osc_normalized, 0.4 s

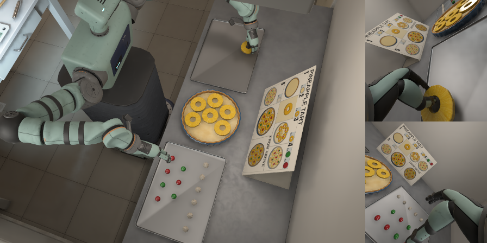R 415 -375 270, 0 0 -100, 100 0 0, 81, tips 13 -10 103, 20 89 104, 5 90 105. L 610 299 38, 0 0 -100, -63 78 0, 7, tips 13 -24 104, 13 -52 105, 6 -36 57. Base. Camera 694 -605 1293, -20 34 -92, 94 32 -9

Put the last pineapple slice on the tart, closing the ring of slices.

[0.000, 0.000, 0.000, 0.000, 0.000, 0.000, -1.00, 0.000, 0.000, 0.000, 0.000, 0.000, 0.000, 0.000, 0.000, 0.000, -0.071, -0.485, 0.128, -0.009, 0.008, 0.182, 1.00, 0.000, 0.000, 0.000, 0.000, 0.000, 0.000, 0.000, 0.000, -0.009, 0.000, 0.000, 0.000]
